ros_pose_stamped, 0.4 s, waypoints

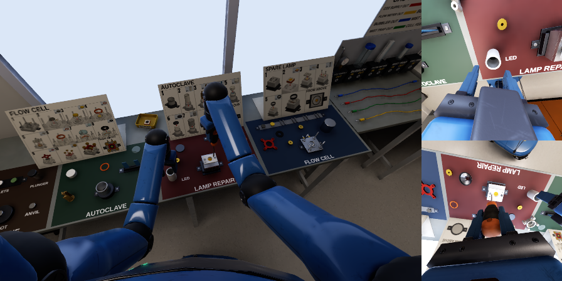R 583 18 249, 0 0 -100, -60 80 1, 32. L 496 214 113, 0 1 -100, -4 -100 -1, 56. Base. Camera 101 4 910, 57 3 -82, 6 -100 0
right_pose: {position: {x: 0.5826, y: 0.0177, z: 0.2493}, orientation: {x: 0.318, y: -0.948, z: -0.002, w: 0.002}}
right_gripper: {position: 0.0315}
left_pose: {position: {x: 0.4959, y: 0.2137, z: 0.1126}, orientation: {x: -1.000, y: 0.022, z: 0.000, w: 0.004}}
left_gripper: {position: 0.0556}
base: {forward: 0.0000, left: 0.0000, turn_left: 0.000}

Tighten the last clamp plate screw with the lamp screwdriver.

right_pose: {position: {x: 0.5765, y: 0.0348, z: 0.2495}, orientation: {x: 0.687, y: -0.727, z: -0.004, w: 0.000}}
right_gripper: {position: 0.0002}
left_pose: {position: {x: 0.4963, y: 0.2139, z: 0.1122}, orientation: {x: -1.000, y: 0.022, z: 0.000, w: 0.004}}
base: {forward: 0.0002, left: -0.0001, turn_left: 0.000}
